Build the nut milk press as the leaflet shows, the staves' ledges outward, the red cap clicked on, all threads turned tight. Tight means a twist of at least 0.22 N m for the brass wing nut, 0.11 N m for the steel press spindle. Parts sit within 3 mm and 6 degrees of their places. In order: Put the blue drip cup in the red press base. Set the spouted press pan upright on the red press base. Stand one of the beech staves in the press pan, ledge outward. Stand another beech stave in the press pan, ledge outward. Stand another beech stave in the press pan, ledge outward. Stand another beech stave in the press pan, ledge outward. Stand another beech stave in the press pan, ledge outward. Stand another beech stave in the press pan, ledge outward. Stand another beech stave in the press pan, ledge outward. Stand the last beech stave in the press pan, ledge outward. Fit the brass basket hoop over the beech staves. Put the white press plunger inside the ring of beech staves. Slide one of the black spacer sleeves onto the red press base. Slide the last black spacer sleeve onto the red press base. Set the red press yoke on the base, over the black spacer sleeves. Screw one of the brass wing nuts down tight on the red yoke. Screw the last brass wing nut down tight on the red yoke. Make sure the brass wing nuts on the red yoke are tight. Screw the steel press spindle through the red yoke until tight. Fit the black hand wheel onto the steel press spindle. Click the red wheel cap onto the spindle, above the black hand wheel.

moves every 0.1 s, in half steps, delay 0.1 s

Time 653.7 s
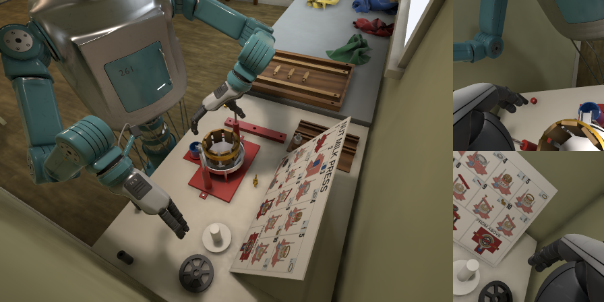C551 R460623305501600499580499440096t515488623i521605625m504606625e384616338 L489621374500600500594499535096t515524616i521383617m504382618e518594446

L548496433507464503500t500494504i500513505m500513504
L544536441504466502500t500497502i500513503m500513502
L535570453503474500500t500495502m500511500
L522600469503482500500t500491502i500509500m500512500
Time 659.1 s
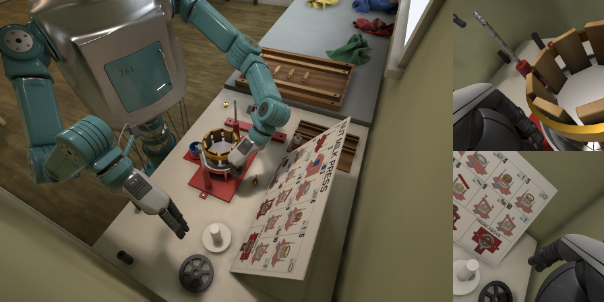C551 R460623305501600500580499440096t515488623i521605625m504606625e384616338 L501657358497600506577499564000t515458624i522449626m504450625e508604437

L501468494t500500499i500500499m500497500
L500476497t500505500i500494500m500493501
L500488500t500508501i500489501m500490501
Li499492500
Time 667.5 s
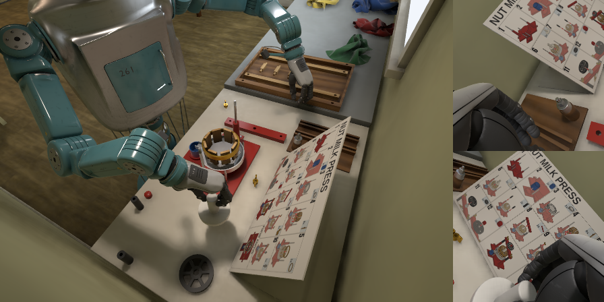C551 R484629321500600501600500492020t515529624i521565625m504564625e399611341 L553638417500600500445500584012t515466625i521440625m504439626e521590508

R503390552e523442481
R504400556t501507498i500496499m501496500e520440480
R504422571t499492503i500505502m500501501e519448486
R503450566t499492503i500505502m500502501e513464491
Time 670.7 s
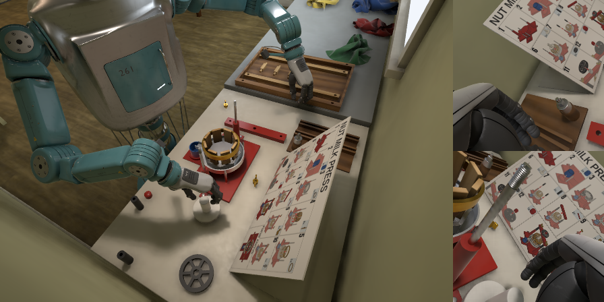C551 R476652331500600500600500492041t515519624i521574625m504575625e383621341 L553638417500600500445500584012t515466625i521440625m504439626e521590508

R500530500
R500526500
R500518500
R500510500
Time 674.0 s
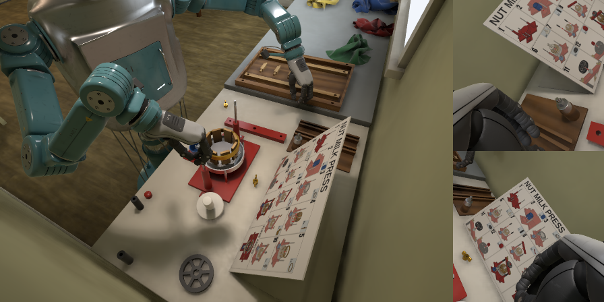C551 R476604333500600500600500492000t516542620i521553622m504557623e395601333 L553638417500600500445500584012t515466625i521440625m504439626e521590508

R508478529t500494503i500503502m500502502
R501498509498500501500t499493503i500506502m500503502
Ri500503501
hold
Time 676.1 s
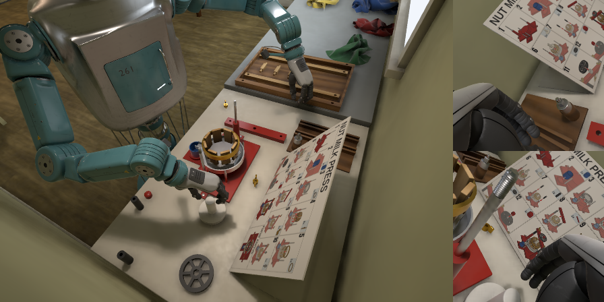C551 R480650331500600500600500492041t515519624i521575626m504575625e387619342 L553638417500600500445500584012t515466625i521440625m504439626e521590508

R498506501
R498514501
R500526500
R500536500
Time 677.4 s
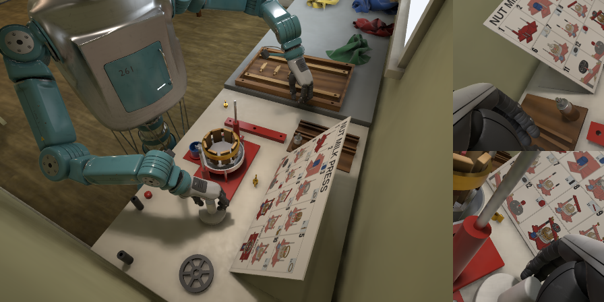C551 R480661331500600500600500492038t515520624i521573626m504573625e386623344 L553638417500600500445500584012t515466625i521440625m504439626e521590508

Rt500511500i500488500m500489500
Rt500508501i500494500m500494500
Rt501502499i500496498m500499499
Rt501509497i500492497m500498498
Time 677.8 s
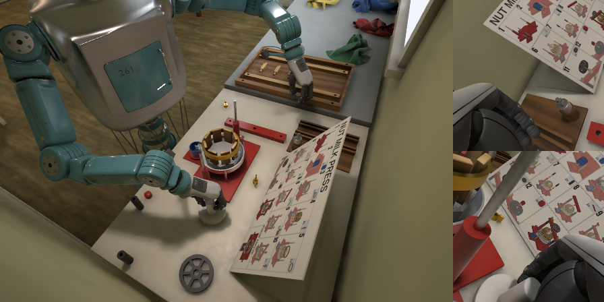C551 R480661331500600500600500492022t515527625i521564627m504563626e386623344 L553638417500600500445500584012t515466625i521440625m504439626e521590508

Rt502516494i499488495m501496497
Rt502518494i499487496m501495498
Rt502518495i499486496m500495499
hold
Rm500495498
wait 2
R500494500
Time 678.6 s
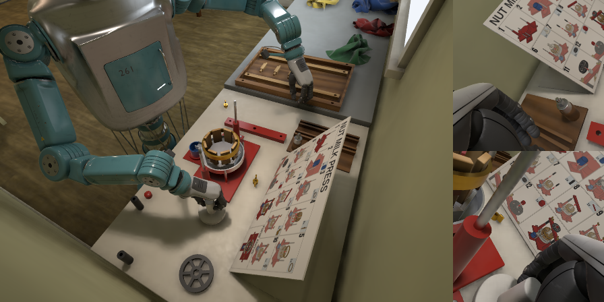C551 R480661331500600500600500492020t515527624i521563626m504562625e386623344 L553638417500600500445500584012t515466625i521440625m504439626e521590508

R500486500
R500482500
R500482500
R502488499
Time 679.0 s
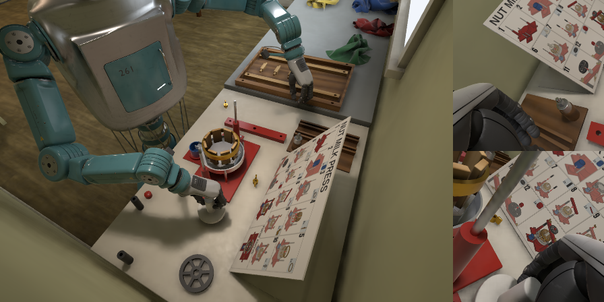C551 R480658331500600500600500492020t515527624i521563626m504562625e386622344 L553638417500600500445500584012t515466625i521440625m504439626e521590508

hold
hold
hold
R498490501
R500478503500498500500
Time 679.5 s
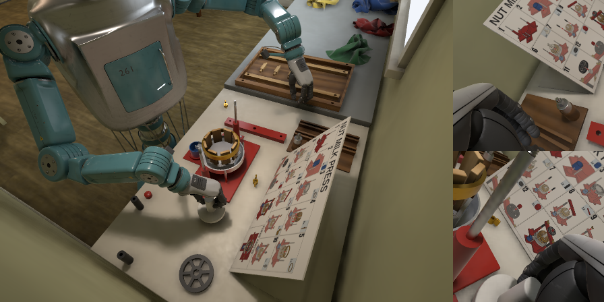C551 R480658331500600500600500492020t515527624i521563626m504562625e386622344 L553638417500600500445500584012t515466625i521440625m504439626e521590508

R501458504500496500500
R502440506500496500500
R501420509500494500500
R501410512501492502500
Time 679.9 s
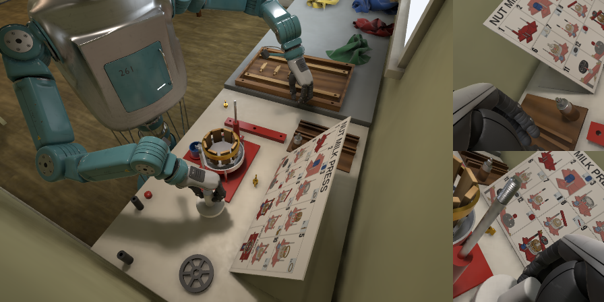C551 R480648332500600500600500495020t515527624i521563626m504562625e387619342 L553638417500600500445500584012t515466625i521440625m504439626e521590508

R501404509500492500500
R503404510500492500500
R503404510500492500500
R503404510501492502500
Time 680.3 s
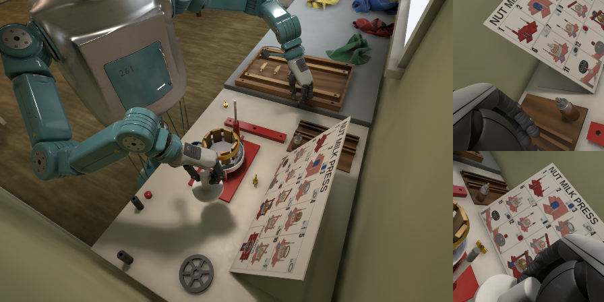C551 R480628334500600500600500501020t515527624i521563626m504562625e391612337 L553638417500600500445500584012t515466625i521440625m504439626e521590508

R503404510501492502500
R502404513500492500500
R503410518500488500500
R503420525502482499500
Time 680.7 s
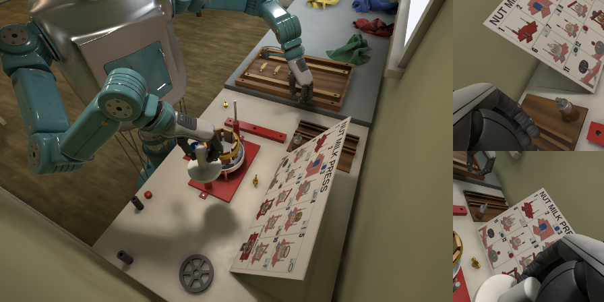C551 R481607337500600500600500507020t515527624i521563626m504562625e398601334 L553638417500600500445500584012t515466625i521440625m504439626e521590508

R506440540502470499500
R509460557501458502500t503519494m500496499
R511480573501446502500e531474509
R512498582500440500500e520472503
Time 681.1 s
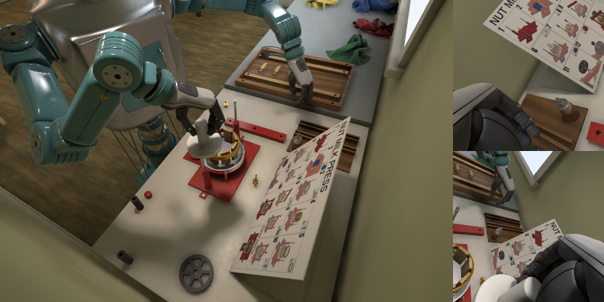C551 R482596347500600501595500532020t515528624i521563626m504562625e405593335 L553638417500600500445500584012t515466625i521440625m504439626e521590508

R513520579502442499500e513476501
R511538571503448500500e514488505
R510558559503456500500e514512512
R510574552501462502500e514530519
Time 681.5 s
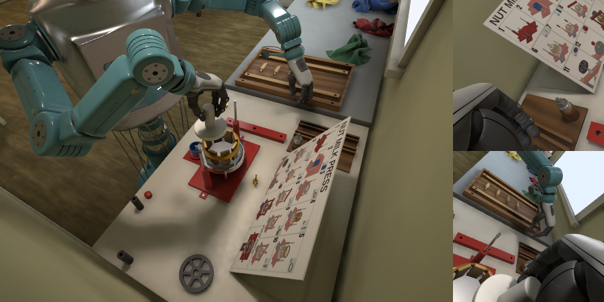C551 R485601363499600501574500567020t515528624i521564626m504562625e408589336 L553638417500600500445500584012t515466625i521440625m504439626e521590508

R507582547501466502500
R507580544503468500500
R505574538502472499500
R503562532500476500500
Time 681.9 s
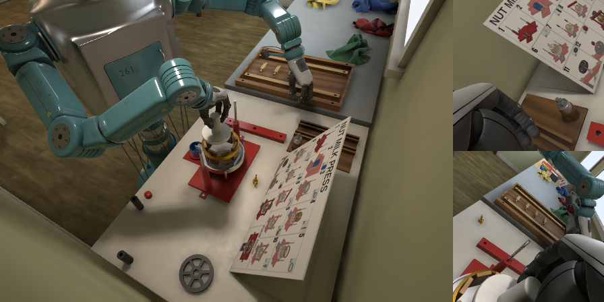C551 R486618373498600502555499583020t515528624i521564626m504562625e412596340 L553638417500600500445500584012t515466625i521440625m504439626e521590508

R504542522500484500500
R503526515500490500500
R502512506
hold
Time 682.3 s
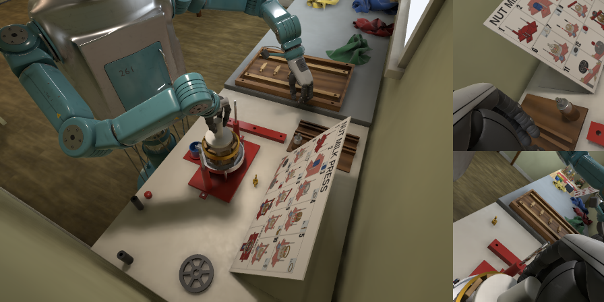C551 R487626377498600501546500589020t515528624i521564626m504562625e413600344 L553638417500600500445500584012t515466625i521440625m504439626e521590508

hold
R500500500
R502502499500500497500
R500508497502500496500
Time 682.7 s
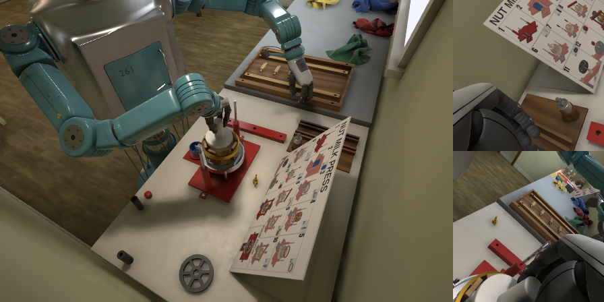C551 R487627377499600502546499589020t515528624i521564626m504562625e413601344 L553638417500600500445500584012t515466625i521440625m504439626e521590508

R500514497502500496500
R502524499
R502534499
R500544500
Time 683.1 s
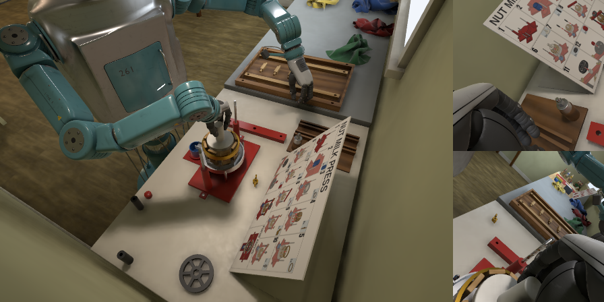C551 R487631377501600503546497589020t515528624i521564626m504562625e412603344 L553638417500600500445500584012t515466625i521440625m504439626e521590508

R500550500
R500546500
R500538500
R500524500
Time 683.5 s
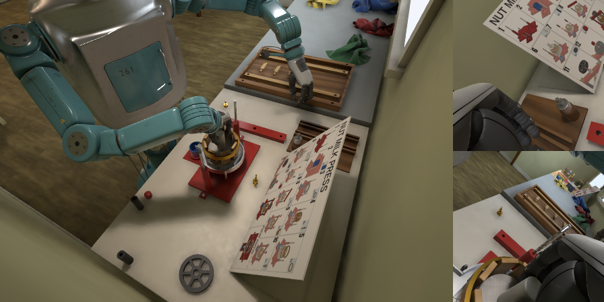C551 R487641377500600503546497589020t515528624i521564626m504562625e411607346 L553638417500600500445500584012t515466625i521440625m504439626e521590508

R500512500
Rt502518495
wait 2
Rt501509498i499493498m500498499
Rt500501500i500500501m500500501
Rt500499500i500501500m500501500
Rt500499500i500501500m500502500
Rt500498499i500502499m500502499
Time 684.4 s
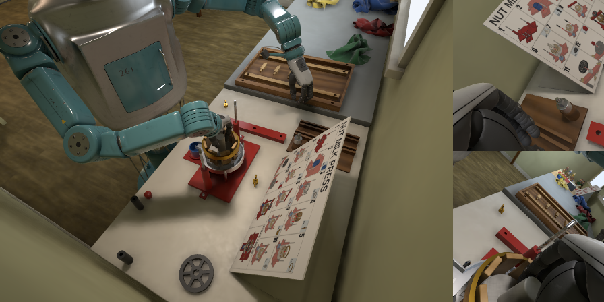C551 R487643377501600503546497589023t515526624i521565626m503563626e410609347 L553638417500600500445500584012t515466625i521440625m504439626e521590508

Rt500498500i500503500m500503500
Rt500493500i500509499m500508500
Rt500495500i500506499
Rt500498500
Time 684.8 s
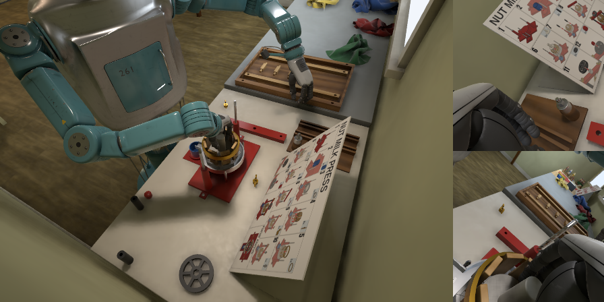C551 R487643377500600502546498589033t515522624i521571626m503569625e410609347 L553638417500600500445500584012t515466625i521440625m504439626e521590508

Rm501502500
hold
hold
Re500506507
Re503522525
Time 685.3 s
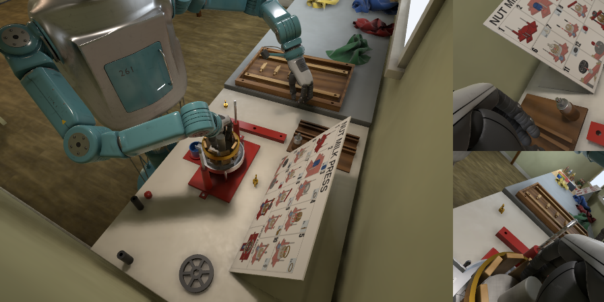C551 R487643377500600503546498589036t515521624i521573625m504572625e410609347 L553638417500600500445500584012t515466625i521440625m504439626e521590508

Re508534539
Re511538546
Re512534548
Re513528549
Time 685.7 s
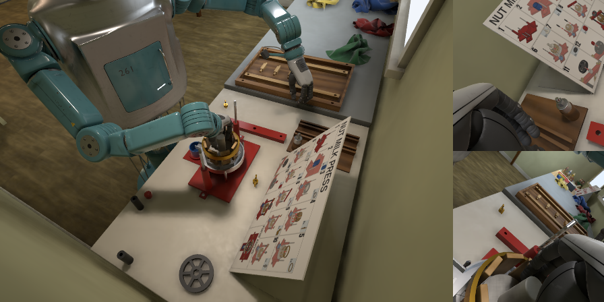C551 R487643377501600503546497589036t515521624i521573625m504573625e411615354 L553638417500600500445500584012t515466625i521440625m504439626e521590508

Re515524551
Re513516542
hold
hold
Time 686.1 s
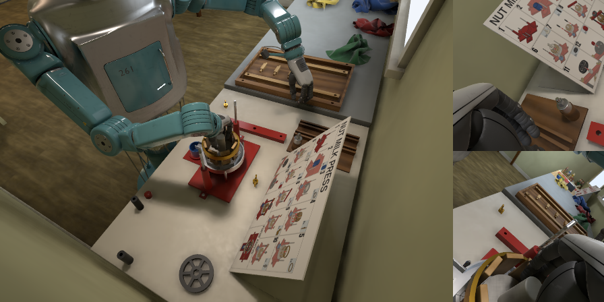C551 R487643377501600503546497589036t515521624i521573625m504572625e414620364 L553638417500600500445500584012t515466625i521440625m504439626e521589508

hold
hold
R500490500
R499478498e501492487
R495462496500502500500e496484471
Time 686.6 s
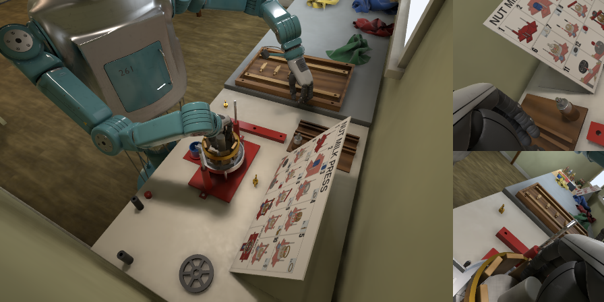C551 R487642377500600503546498589036t515521624i521573625m504573625e415620364 L553638417500600500445500584012t515466625i521440625m504439626e521589508

R486452491500506500500e488480457
R466450480500512500500e467486445
R444458466500518500500i500499500m500499500e443494435
R422474453500524500500t501504500e411498421
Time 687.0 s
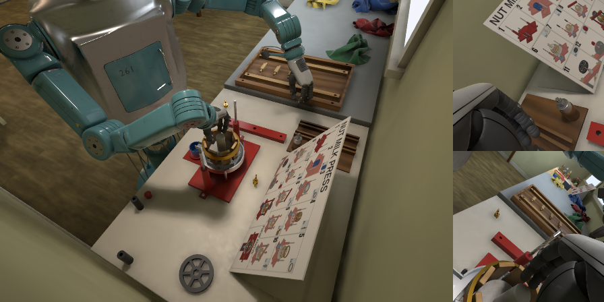C551 R484633374501600502550498587036t515521624i521573625m504573625e411616356 L553638417500600500445500584012t515466625i521440625m504439626e521590508

R406488442501530502500t500501500e387500421
R396498437501534502500e378510443
R393502437501536502500t500498500
R396508437500536503500
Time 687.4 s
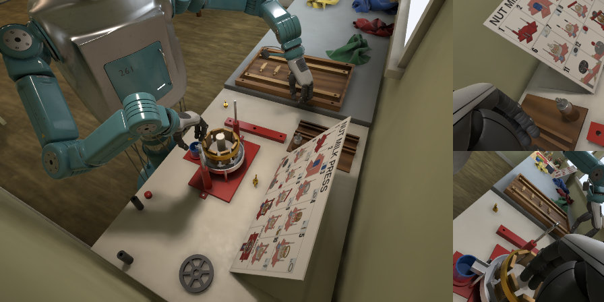C551 R465629363501600501567498574034t515523624i521572625m504572625e389617341 L553638417500600500445500584012t515466625i521440625m504439626e521589508

R401516438498534501500
R405534440498532501500
R409550445500530503500
R415566448500528503500
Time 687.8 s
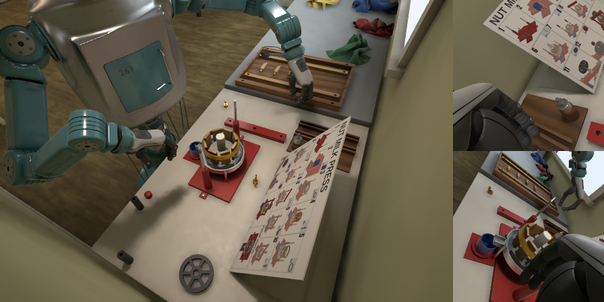C551 R443633350501600500584499555035t515522624i521572625m504572625e363620338 L553638417500600500445500584012t515466625i521440625m504439626e521589508

R423576452498526501500e394504537
R431572459498522501500
R443562465498518501500
R460544475500514500500
